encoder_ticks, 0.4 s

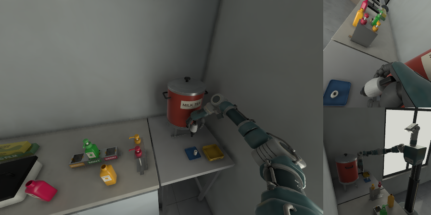R joints 51 57 -39 65 99 -83 -70, 569 -380 199, -1 -1 -100, 39 92 -1, 50, tips 15 15 124, 24 79 125, 6 80 125, -10 40 61, -21 39 56. Torso joints 847. Base. Camera 139 -31 725, 78 -22 -59, -28 -96 0
2627,2696,1603,2787,3169,1107,1254,50,15,15,124,24,79,125,6,80,125,-10,40,61,-21,39,56,847,0,0,2048

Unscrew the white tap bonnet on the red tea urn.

2496,2820,1612,3054,2965,1406,1900,50,15,15,124,24,79,125,6,80,126,-10,40,65,-21,39,58,847,0,0,2049
